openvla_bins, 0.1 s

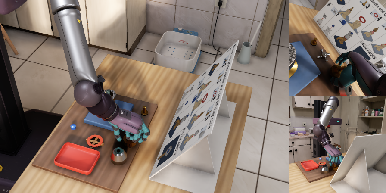R -46 129 1193, -2 74 68, 100 -3 6, 49, tips 15 14 125, 24 79 126, 6 79 125, -10 40 62, -21 39 57. Camera 946, 2 -73 -68

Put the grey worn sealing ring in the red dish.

128 117 118 128 130 130 156 128 126 128 128 130 128 128 130 128 128 128 128 128 128 129
